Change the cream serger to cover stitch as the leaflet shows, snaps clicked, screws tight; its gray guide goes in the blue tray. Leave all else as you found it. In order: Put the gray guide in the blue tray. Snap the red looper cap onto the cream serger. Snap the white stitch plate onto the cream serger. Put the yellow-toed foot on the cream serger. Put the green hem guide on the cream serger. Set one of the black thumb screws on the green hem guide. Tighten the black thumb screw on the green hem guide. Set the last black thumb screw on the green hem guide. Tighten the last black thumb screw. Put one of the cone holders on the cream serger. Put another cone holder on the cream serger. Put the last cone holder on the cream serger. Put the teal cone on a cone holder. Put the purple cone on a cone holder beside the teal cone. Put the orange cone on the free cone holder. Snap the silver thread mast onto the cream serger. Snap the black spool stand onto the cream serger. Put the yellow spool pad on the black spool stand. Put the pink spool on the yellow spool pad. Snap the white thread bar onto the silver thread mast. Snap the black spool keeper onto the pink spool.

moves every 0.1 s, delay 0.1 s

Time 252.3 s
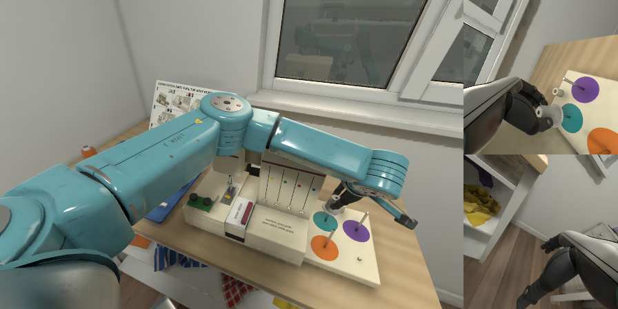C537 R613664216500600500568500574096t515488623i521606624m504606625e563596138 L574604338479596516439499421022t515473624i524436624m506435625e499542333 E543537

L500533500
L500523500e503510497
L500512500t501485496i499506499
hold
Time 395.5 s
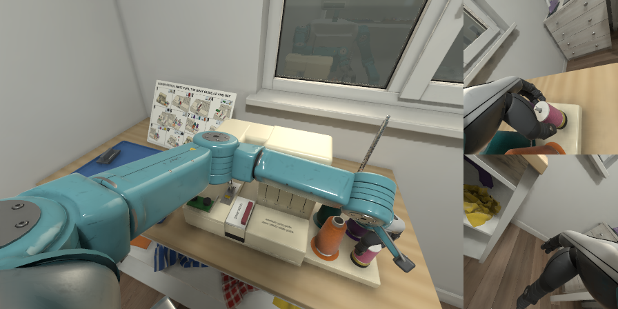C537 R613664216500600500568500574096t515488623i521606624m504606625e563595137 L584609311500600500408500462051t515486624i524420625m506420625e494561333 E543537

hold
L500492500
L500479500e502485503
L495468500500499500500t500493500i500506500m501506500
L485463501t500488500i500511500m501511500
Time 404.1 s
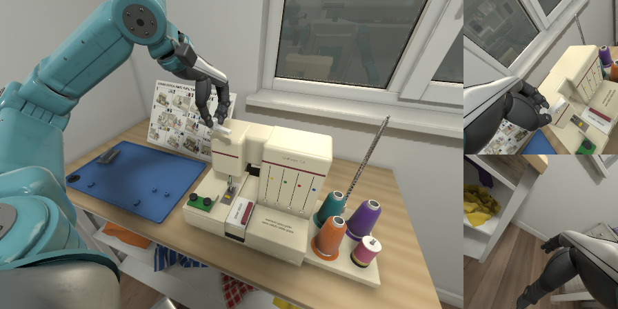C537 R613664216500600500568500574096t515488623i521606624m504606625e563595138 L496547350502600495435498424010t516466624i524442625m506440625e417537333 E543537

L553484493500503501500e558489522
L553485494e557486515
L554487495e555485509
L554488496e551479503
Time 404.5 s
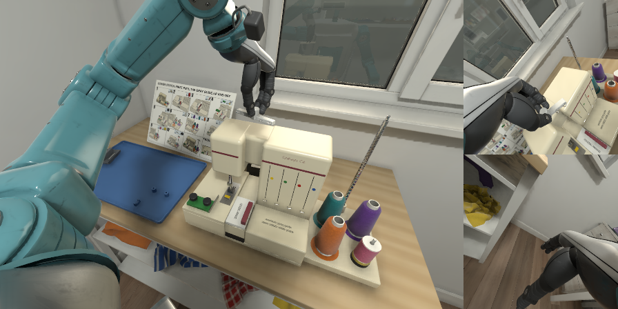C537 R613664216500600500568500574096t515488623i521606624m504606625e563595138 L521539347501600494432496427010t516466624i524442625m506440625e448531344 E543537

L554490497501498500500e548479499
L554492498502496500500
L555494500502494500500
L555496502502492500500t500490497
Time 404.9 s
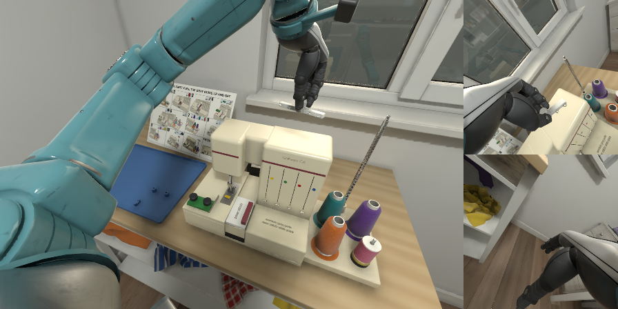C537 R613664216500600500568500574096t515488623i521606624m504606625e563595137 L544535345500600495435496424010t516466624i524442625m506440625e470523342 E543537

L555498503502490500500
L555499504502488499500
L555501505502487499500
L553501506502488500500
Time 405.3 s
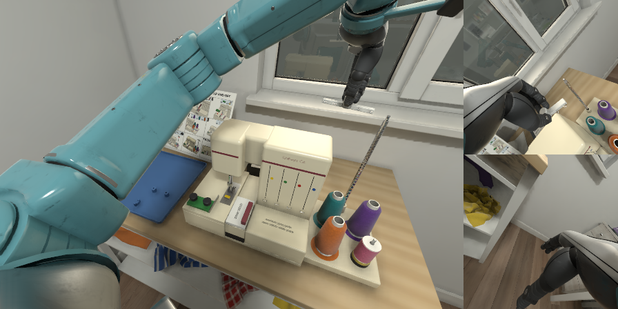C537 R613664216500600500568500574096t515488623i521606624m504606625e563595137 L568534347499600497448497415010t515466624i524442625m506440625e493518332 E543537

L550502506502488500500
L538506504502491500500
L523510503502494499500
L510509503502497499500
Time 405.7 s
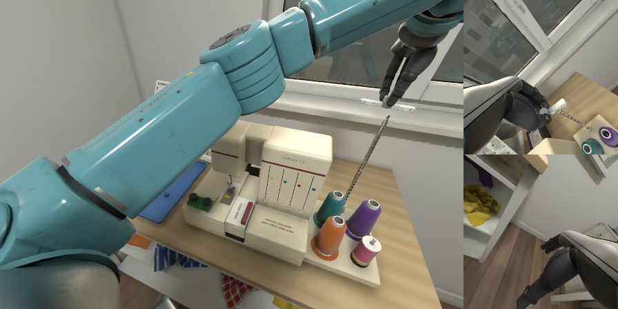C537 R613664216500600500568500574096t515488623i521606624m504606625e563595138 L586536348498600498461498408010t515466624i524442625m506440625e510516317 E543537

hold
L501501501
hold
hold
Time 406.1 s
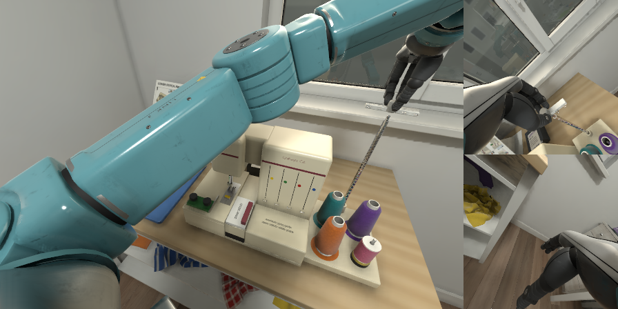C537 R613664216500600500568500574096t515488623i521606624m504606625e563595137 L588537349499600500463500407010t515466624i524442625m506440625e511516317 E543537

L501503501500499499500
L502506500499497498500
L502507500
L501507500
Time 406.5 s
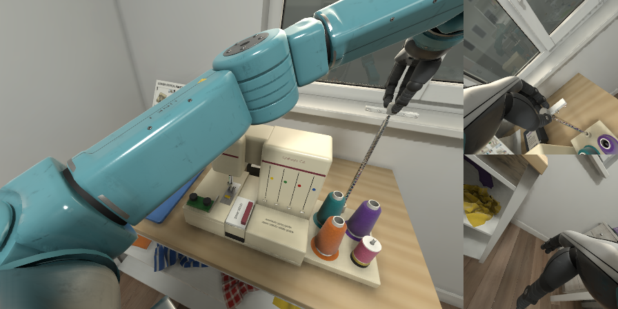C537 R613664216500600500568500574096t515488623i521606624m504606625e563595137 L588539349501600499465499406010t515466624i524442625m506440625e511517317 E543537

hold
hold
hold
L500504500t501488496i498506498
L500508500t502480492i497510496m500509496
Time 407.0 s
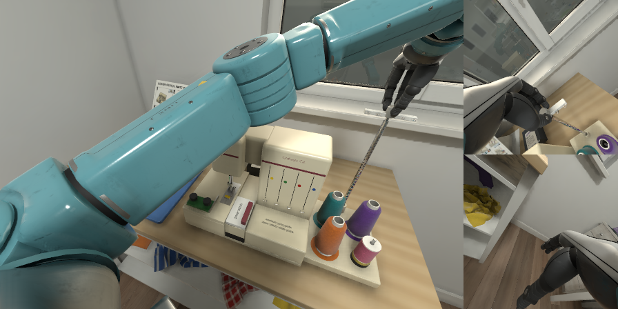C537 R613664216500600500568500574096t515488623i521606624m504606625e563595137 L588540349501600499465499406010t515466624i524442625m506440625e511518318 E543537

L500510501t502476490i497512495m500511495
L500508501t502476490i498513495m499512495
L500506500i498512495m499512495
hold
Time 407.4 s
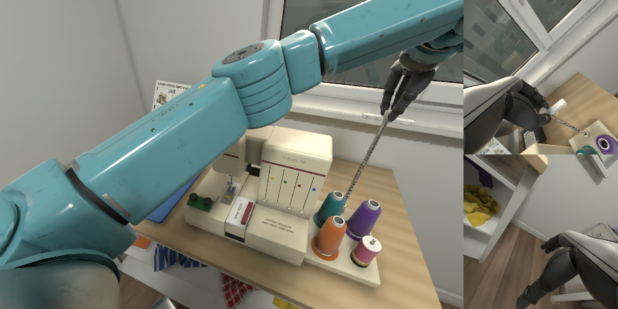C537 R613664216500600500568500574096t515488623i521606624m504606625e563595138 L588543349501600500465500406008t515465624i524443625m506441625e510520320 E543537

hold
L501502501
L501500501t502482493i498508497m500509496
Lt501494498i499503499m500503499
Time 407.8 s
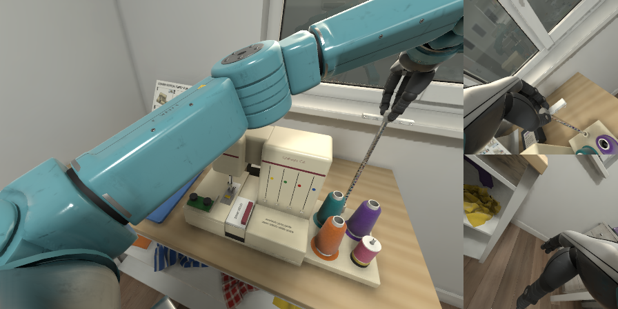C537 R613664216500600500568500574096t515488623i521606624m504606625e563595138 L588543349501600499465500406008t515465624i524444625m506441625e511520319 E543537

Lt500500499i500499500m500499500
Lt500501500i500498500m500498500
Li500498500m500498500
Lt500501500i500497500m500497500
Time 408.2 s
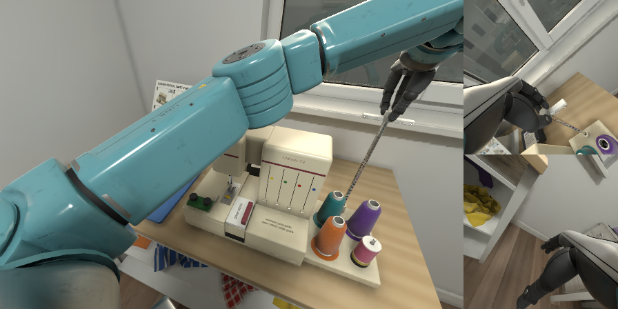C537 R613664216500600500568500574096t515488623i521606624m504606625e563595138 L588543349501600499465500406013t515468624i524442625m506439625e511520319 E543537

Lt500504500i500493500m500494500
Lt500508500i500491501m500492501
Lm500495501
Lt500504500m500497500
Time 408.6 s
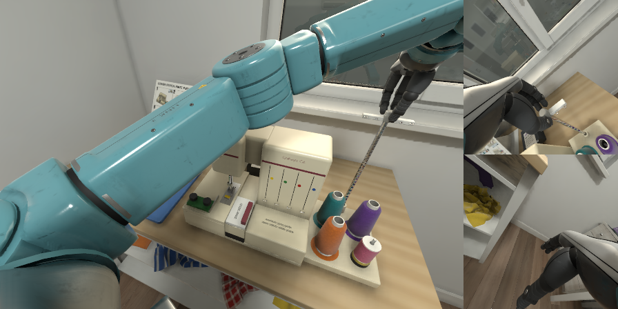C537 R613664216500600500568500574096t515488623i521606624m504606625e563595137 L588543349501600499465499406025t515473624i524434625m506433625e511520319 E543537

Li500498500
hold
L500498500
L499486500
L496474501t500497500i500503500m500502500
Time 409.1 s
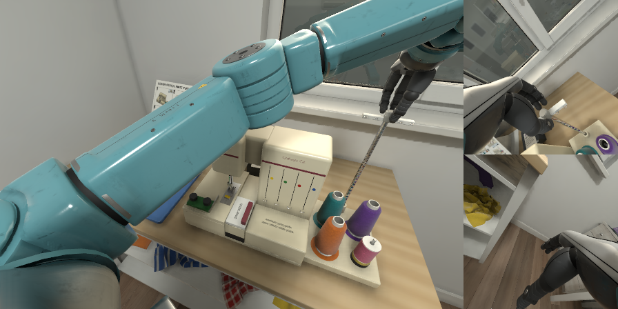C537 R613664216500600500568500574096t515488623i521606624m504606625e563595137 L588541349501600499465499406030t515476624i524431625m506431625e511519318 E543537

L483470507t500495500i500505500m500504500e488482503
L469474513i500505500e473487519
L466481515t500496500i500505500m500504500e472491522
L474486510t500496500i500505500m500504500
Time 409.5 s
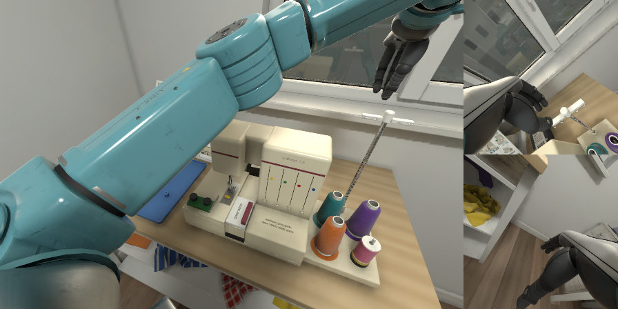C537 R613664216500600500568500574096t515488623i521606624m504606625e563595137 L578530353501600499465500406020t515471624i524437625m506435625e503513323 E543537

L487493505i500505500m500504500
L495497501t500497500i500506500m500504500
Lt500496500i500506500m500504500
Li500506500m500504500
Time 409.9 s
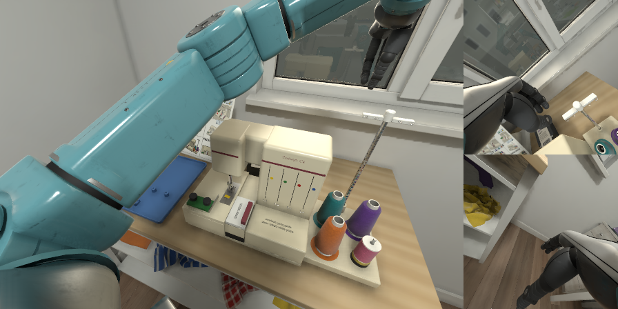C537 R613664216500600500568500574096t515488623i521606624m504606625e563595137 L574528354501600499465500406011t515467624i524443626m506440625e500512325 E543537

Lt500496500i500506499m500504500
Lt500496500m500504500 B499504496
Lt500496500i500503500m500504500 B497514486
Lt500496500m500505500 B494527472
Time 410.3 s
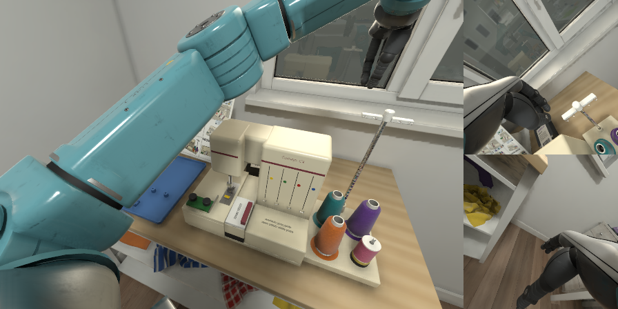C537 R613664216500600500568500574096t515488623i521606624m504606625e563595138 L574528354501600499465499406002t515463624i524449625m506444625e499512325 E543537

Lt500496500m500505500 B492540458
Lt500496500 B490550448
Lt500498499i499502499m500501499 B490556442
Lt501489496i498506497m500504497 B490557441
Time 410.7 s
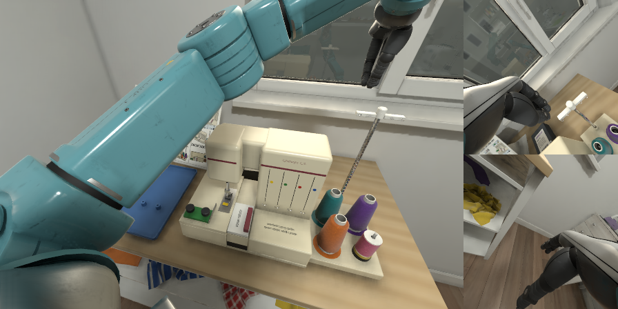C537 R613664216500600500568500574096t515488623i521606624m504606625e563595138 L574528354501600499465499406000t515459624i524449626m506449625e500512325 E543537

Lt502481492i497510496m499509495 B490554445
Lt501487496i498506498m500505498 B491547452
Lt500497499i500502499m500501500 B493536462
Lt500499500m500500501 B495523475
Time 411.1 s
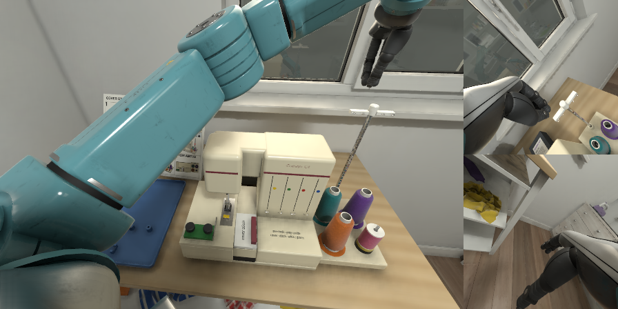C537 R613664216500600500568500574096t515488623i521606624m504606625e563595137 L574528354501600499465499406000t515457624i524450625m506450624e501512325 E543537

Li500502499
hold
Lm500501499
hold
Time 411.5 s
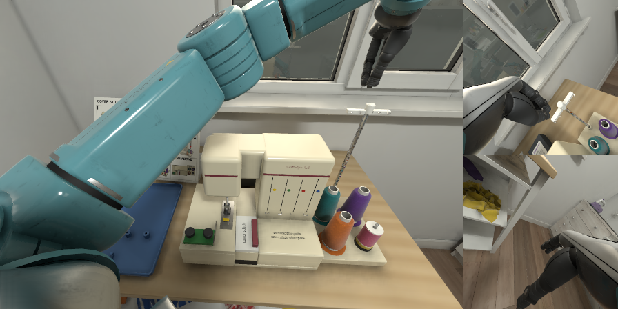C537 R613664216500600500568500574096t515488623i521606624m504606625e562595138 L574528354501600499465499406000t515458624i524450625m506450625e500512325 E543537

hold
hold
hold
E502500
E514500
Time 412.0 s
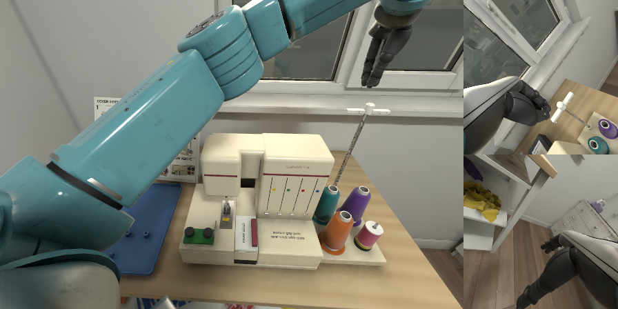C537 R613664216500600500568500574096t515488623i521606624m504606625e563595137 L574528354501600499465499406000t515458624i524450625m506450625e500512325 E543537

E531500
E540500
E532500
hold
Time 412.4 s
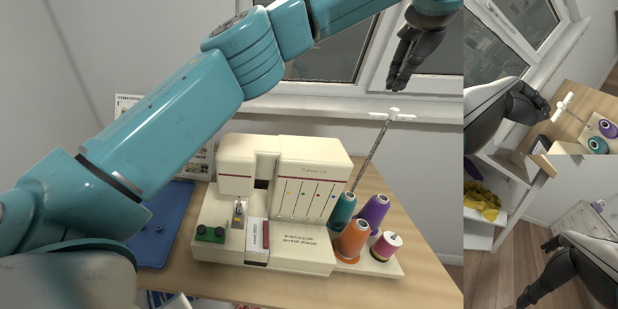C537 R611664203500600500576500565096t515488623i521606624m504606625e551595131 L589528345501600499454499411000t515458624i524450625m506450625e512512325 E550537

hold
hold
hold
hold
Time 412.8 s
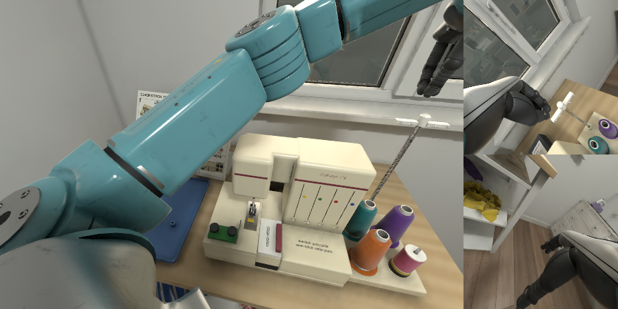C537 R609664198500600500579500562096t515488623i521606624m504606625e547595129 L594528341501600499450499413000t515458624i524450625m506450625e515512324 E552537

hold
L487502506499504498500
L473504512498509496500t500501499i500498500m500497500
L459507519497512495500t500509500i500491501m501490501
L451509520496514494500t500515500i500485500m500487500
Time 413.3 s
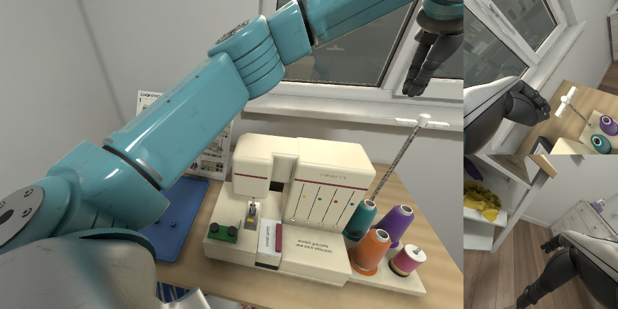C537 R609664198500600500579500562096t515488623i521606624m504606625e547595129 L584530345505600497441500419000t515459624i524448625m506446625e504517336 E552537

L448511520496514495500t500514501i500485501m500486501
L447513520496514496500i500490499m500491500e440522528
L447515519496514497500i500496500
L447516518496513497500
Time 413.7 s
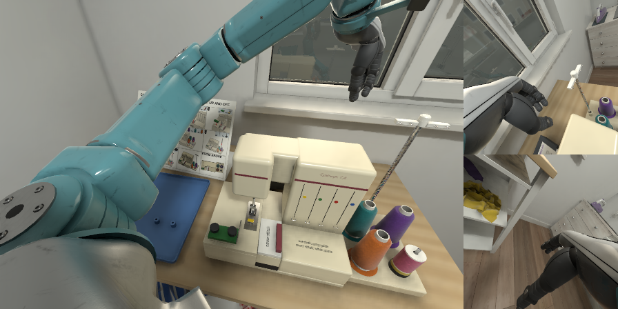C537 R609664198500600500579500562096t515488623i521606624m504606625e547595129 L562535353511599490426502433025t515473624i524433625m506433625e478528349 E552537

L448517517496512498500
L449517516497512499500
L449518515497511499500
L449519515497511500500
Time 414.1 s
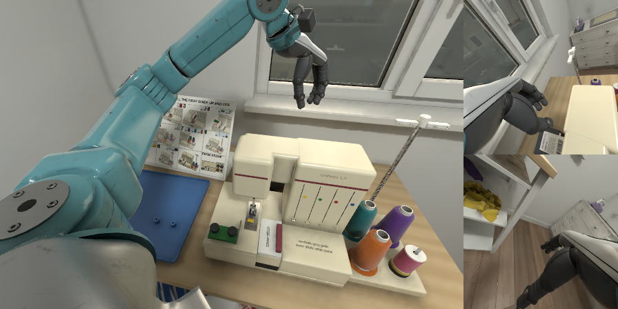C537 R609664198500600500579500562096t515488623i521606624m504606625e547595129 L543541359512598485417501445026t515473625i524433626m506433625e460535351 E552537

L449520514498510500500
L450521513499509501500
L450522512499509501500
L450522512499509501500
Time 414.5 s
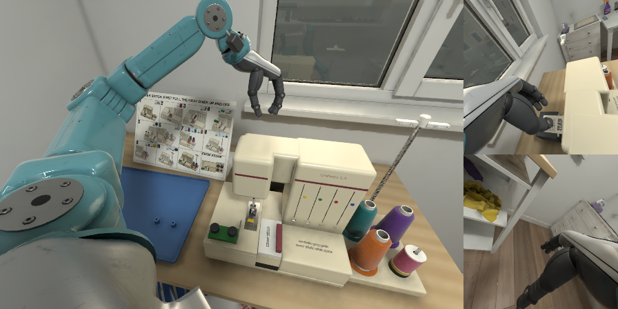C537 R609664198500600500579500562096t515488623i521606624m504606625e547595129 L522550365509598481410500457026t515473625i524433626m506433625e438539347 E552537

L450523511500508501500
L451523511500507502500
L451524510501507502500e470496478
L451525510501507502500e473497477
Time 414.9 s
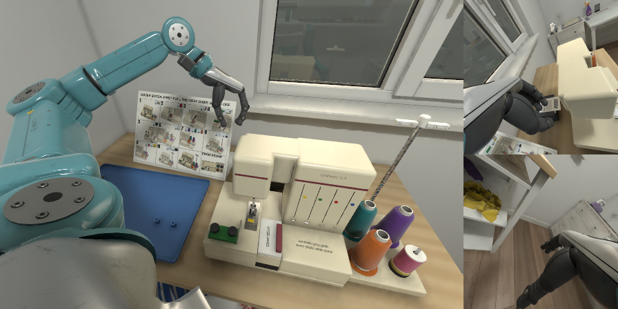C537 R609664198500600500579500562096t515488623i521606624m504606625e547595129 L500560370506598480405499468026t515473625i524433626m506433625e420537337 E552537

L451525509501507502500e476498478
L451525508502506502500
L451525507502506502500
L451526506502505502500
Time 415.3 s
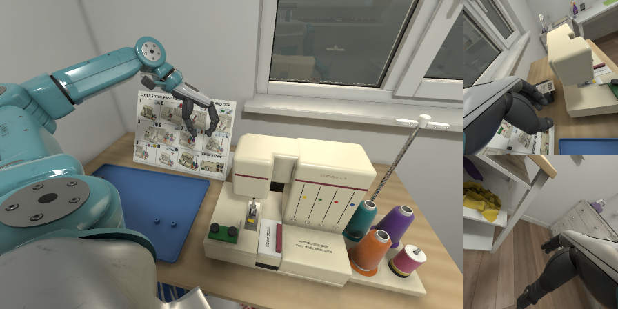C537 R610664198500600500579500562096t515488623i521606624m504606625e547595129 L479571373502598482403498477026t515473625i524433626m506433625e409536327 E552537

L451526505502504502500
L450525503503503502500
L450524501503502502500
L450524500
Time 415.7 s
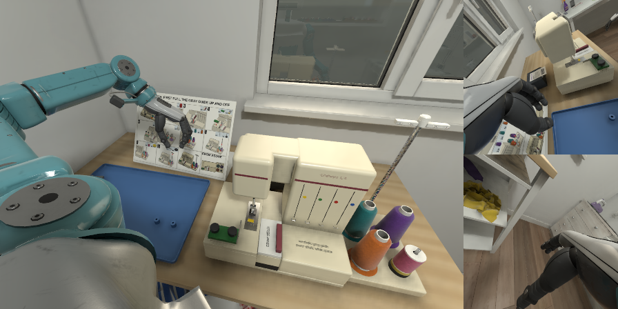C537 R609664198500600500579500562096t515488623i521606624m504606625e547595129 L455583375499599486402496483026t515473625i524433626m506433625e401535317 E552537

L450524498502500501500
L450523496502499501500
L450522494502498501500
L449522492502497501500
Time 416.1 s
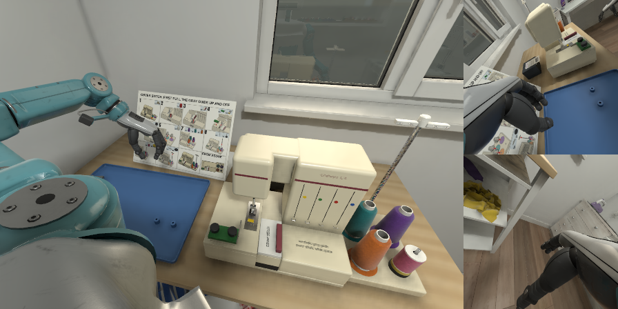C537 R609664198500600500579500562096t515488623i521606624m504606625e547595129 L433593374498599489402496481026t515473625i524433626m506433625e397537309 E552537

L449522490502496501500
L449521488502494501500
L450521486502493501500
L450520485502492501500
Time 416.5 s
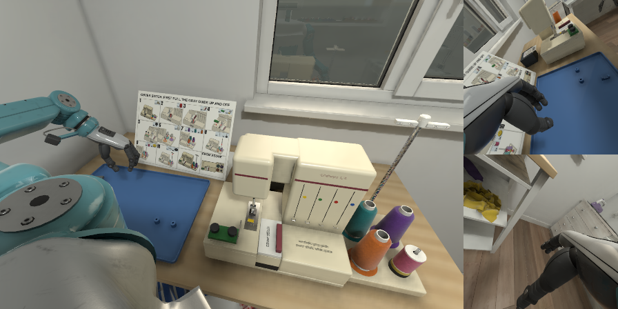C537 R609664198500600500579500562096t515488623i521606624m504606625e547595129 L412602369499600492404496473026t515473625i524433626m506433625e393540301 E552537

L450519483502491501500
L451518481502490501500
L451518479502489501500
L451517477502487501500
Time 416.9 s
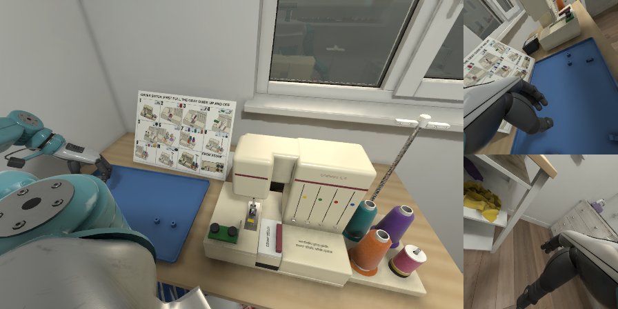C537 R609664198500600500579500562096t515488623i521606624m504606625e547595129 L391610361499600495409497459026t515473625i524433626m506433625e391545293 E552537

L452516475503486500500
L453515474503486500500
L455514473502485500500
L458513473501485501500
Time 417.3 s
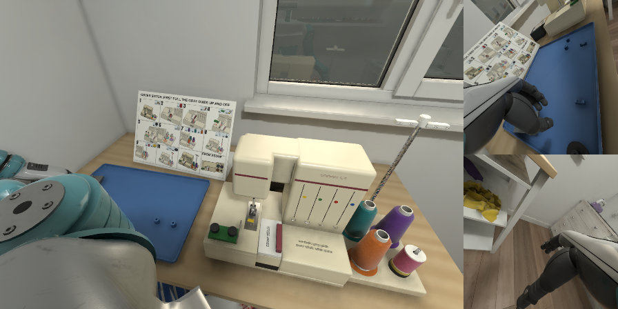C537 R609664198500600500579500562096t515488623i521606624m504606625e547595129 L371617350501600498420500441026t515473625i524433626m506433625e390551286 E552537

L466510477501487501500
L476507484501490500500
L487503492
hold
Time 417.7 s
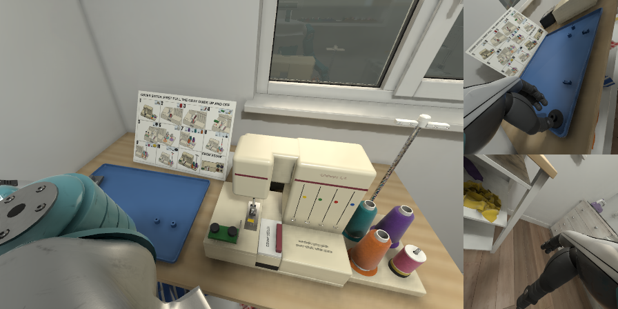C537 R610664198500600500579500562096t515488623i521606624m504606625e547595129 L360620343501600500429501429026t515473625i524433626m506433625e391554284 E552537

L500500500500500501500
L500500500
hold
L500501501
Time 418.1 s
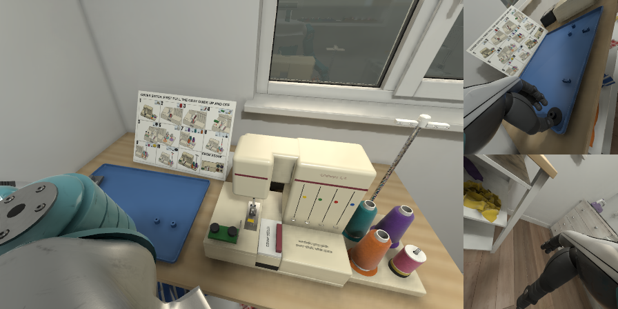C537 R609664198500600500579500562096t515488623i521606624m504606625e547595129 L359620343500600500429500429026t515473625i524433626m506433625e391554284 E552537

L501509501
L502516502
L502519502
L501517501
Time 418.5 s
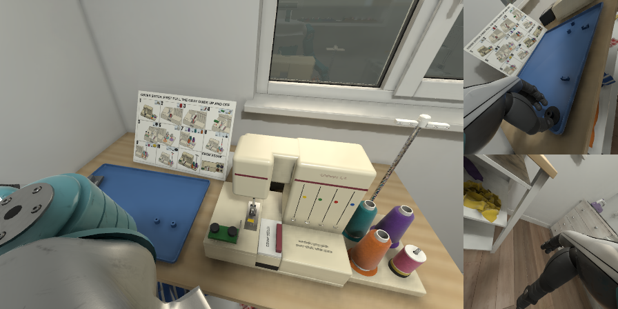C537 R609664198500600500579500562096t515488623i521606624m504606625e547595129 L360624343500600500429500429026t515473625i524433626m506433625e391557285 E552537

L500510500
hold
hold
Lt500495500i500503500m500503500
Lt500493500i500506500m500505500
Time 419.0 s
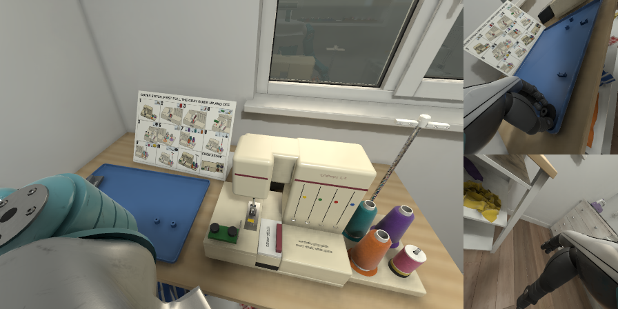C537 R609664198500600500579500562096t515488623i521606624m504606625e547595129 L360628343500600500429500429025t515473625i524434626m506433625e392559287 E552537

hold
Lt500494500i499506500m500505500
Lt500495500i499506500m500505500
Lt500495500i500506500m500505500
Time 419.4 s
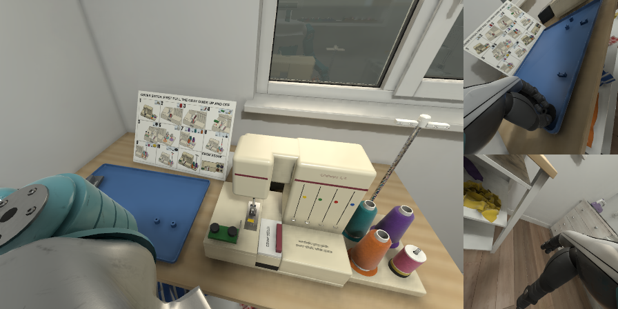C537 R609664198500600500579500562096t515488623i521606624m504606625e547595129 L360628343500600500429500429011t515465625i524441626m506439625e392559287 E552537

Lt500500499i500502500m500502500
Lt500495498i500502499m500501499
Lt501491497i499503498m500502498
Lt501487496i499505498m500504498
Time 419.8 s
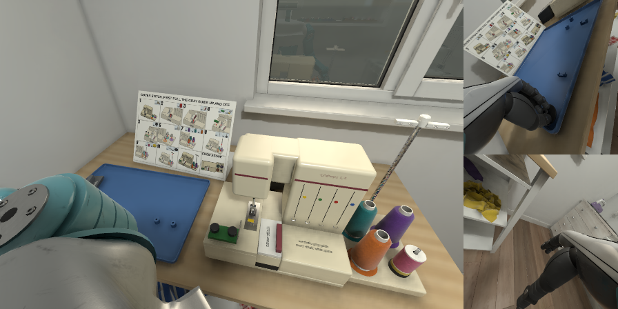C537 R609664198500600500579500562096t515488623i521606624m504606625e547595129 L360628343500600500429500429009t515465624i524442626m507440625e392559287 E552537

Lt502489497
hold
Lm499505498
hold
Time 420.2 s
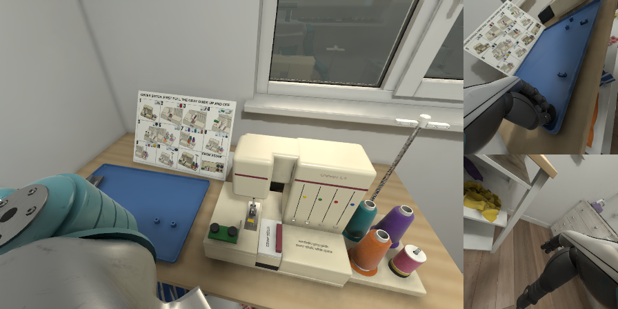C537 R609664198500600500579500562096t515488623i521606624m504606625e547595129 L360628343500600500429500429007t515463624i524442626m507440625e392559287 E552537

hold
Re500501500 L504487503500501500500e497488495
L510476507500504500500e494481494
L523477514499511499500e497482502
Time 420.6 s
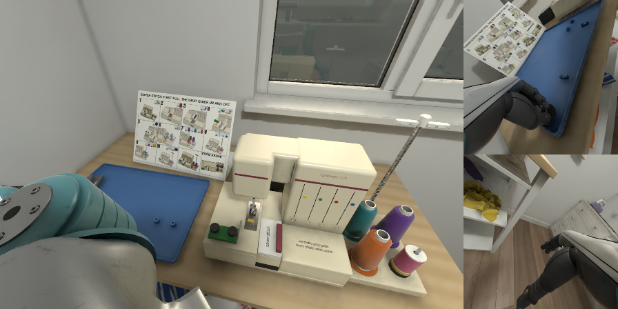C537 R609664198500600500579500562096t515488623i521606624m504606625e547595129 L362622345500600500427500431007t515463624i524442626m506441625e391555285 E552537

L534485523498516498500
L540489529498519498500
L542489529498520498500t501491497i498506497
L542489528497520498500
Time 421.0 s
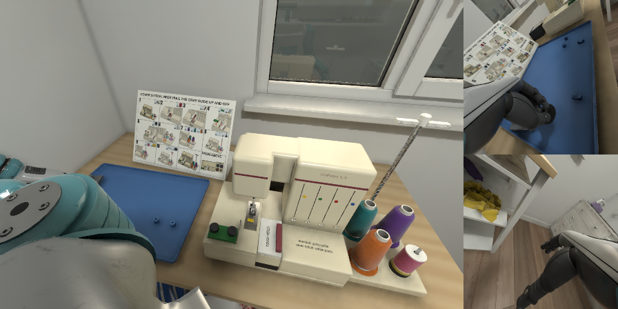C537 R609663198500600500579500562096t515488623i521606624m504606625e547595129 L375617354502600497414500449007t515463624i524442626m506441625e391551290 E552537

L542489528497519498500
L545488528497519498500
L548485525497518498500e510490530
L550482521497516499500
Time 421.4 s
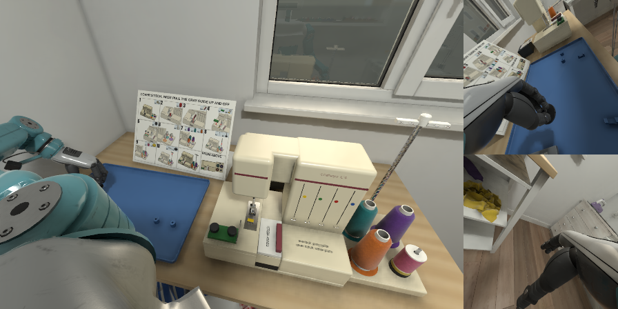C537 R609664198500600500579500562096t515488623i521606624m504606625e547595129 L397611367503600491402501479007t515463624i524442625m506441625e395548306 E552537

L550480516497513500500
L551477512498510500500
L552476508498508499500
L552474505498506499500
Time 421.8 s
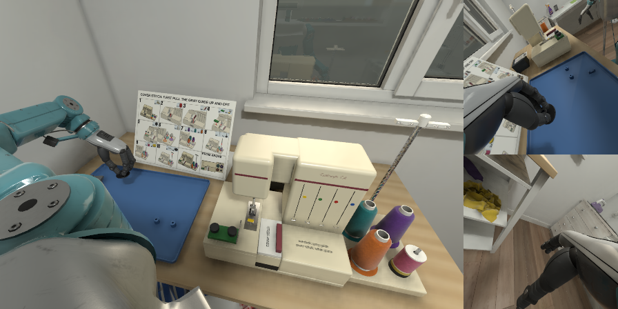C537 R609664198500600500579500562096t515488623i521606624m504606625e547595129 L419602372501599487400500495007t515463624i524442625m506441625e398544312 E552537

L551473502498505500500
L550473500498503500500
L550473498497502500500
L550472496
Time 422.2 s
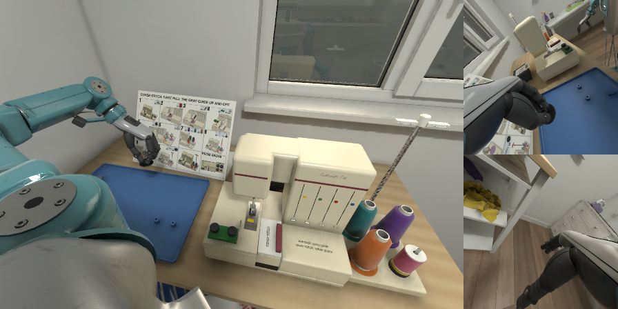C537 R609664198500600500579500562096t515488623i521606624m504606625e547595129 L441590372499599484400499501007t515463624i524442625m506441625e400540315 E552537

L550471494498500499500
L549470492498499499500
L548470491498499500500
L548470491498498500500
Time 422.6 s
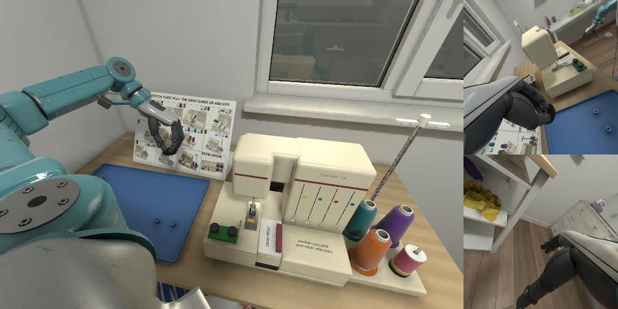C537 R609664198500600500579500562096t515488623i521606624m504606625e547595129 L462578369499598482400499500007t515463624i524442625m506441625e403539320 E552537

L548470490498497500500
L548470489498496500500
L547470488499496500500
L547470488499496500500
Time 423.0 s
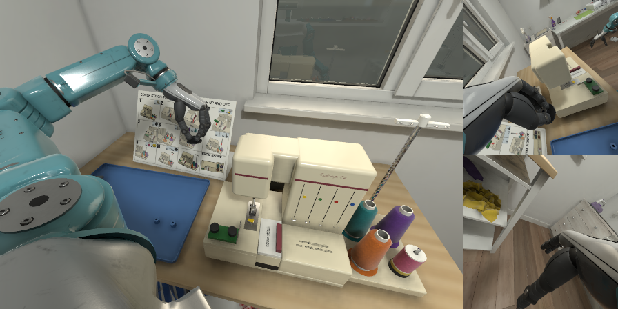C537 R609664198500600500579500562096t515488623i521606624m504606625e547595129 L480566365499598479400498496007t515463624i524442625m506441625e408538326 E552537

L547470488498496500500
L547470488498496499500
L547470488498496499500
L547470487498496500500
